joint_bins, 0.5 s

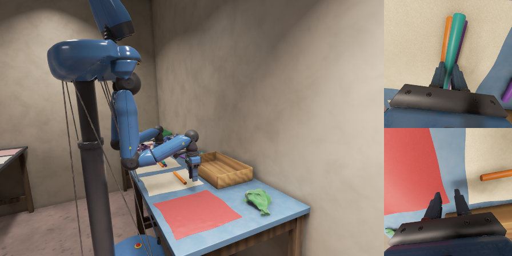R joints 5 -9 121 0 -112 -7, 368 -240 84, 0 0 -100, -4 100 0, 32. L joints 22 -16 118 0 -103 -110, 318 310 37, 0 -1 -100, 100 4 0, 20. Torso joints 701. Base. Camera -22 -1254 541, 36 92 -17, 93 -37 -4

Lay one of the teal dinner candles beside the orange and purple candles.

128 128 128 128 128 128 88 128 128 128 128 129 128 95 128 128 128 128
